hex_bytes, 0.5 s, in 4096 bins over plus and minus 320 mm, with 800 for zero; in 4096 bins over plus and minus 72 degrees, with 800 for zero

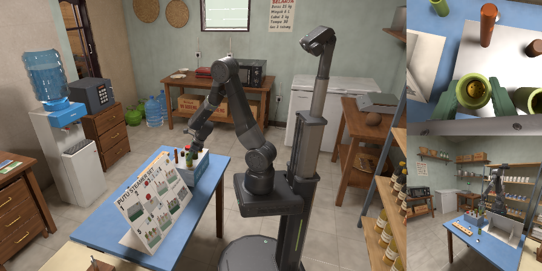R -116 817 1278, -47 88 4, 10 0 100, 39. Base. Camera 998, -2 47 88, 100 4 0

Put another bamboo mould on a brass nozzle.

7CA80285B800800800BC8800800800
